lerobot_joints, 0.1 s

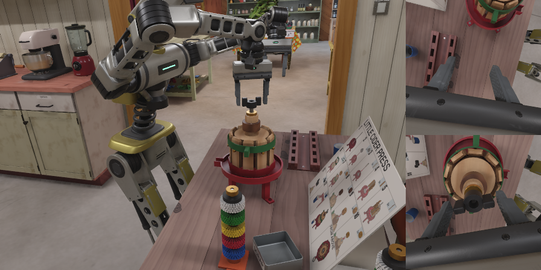R joints 128 11 -117 86 -51 78 120, 435 -19 1080, 0 0 -100, -85 -53 1, 72. L joints 105 63 -82 105 -66 90 -29, 422 224 1109, 9 -37 -93, -97 -24 0, 58. Torso joints 408. Base. Camera 802 -896 1394, -49 77 -41, 86 51 -6
{"right_j1.pos": 128.0, "right_j2.pos": 11.0, "right_j3.pos": -116.9, "right_j4.pos": 86.2, "right_j5.pos": -50.5, "right_j6.pos": 78.2, "right_j7.pos": 119.9, "right_grip.pos": 65, "left_j1.pos": 104.9, "left_j2.pos": 62.8, "left_j3.pos": -81.5, "left_j4.pos": 105.1, "left_j5.pos": -66.0, "left_j6.pos": 89.7, "left_j7.pos": -29.3, "left_grip.pos": 52, "t1.pos": 407.8, "forward.pos": 0.0, "left.pos": 0.0, "turn_left.pos": 0.0}

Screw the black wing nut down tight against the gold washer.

{"right_j1.pos": 128.7, "right_j2.pos": 9.4, "right_j3.pos": -115.9, "right_j4.pos": 85.5, "right_j5.pos": -49.6, "right_j6.pos": 78.9, "right_j7.pos": 121.1, "right_grip.pos": 65, "left_j1.pos": 104.8, "left_j2.pos": 62.9, "left_j3.pos": -81.5, "left_j4.pos": 105.2, "left_j5.pos": -66.0, "left_j6.pos": 89.6, "left_j7.pos": -29.3, "left_grip.pos": 52, "t1.pos": 408.0, "forward.pos": -0.1, "left.pos": -0.1, "turn_left.pos": 0.0}
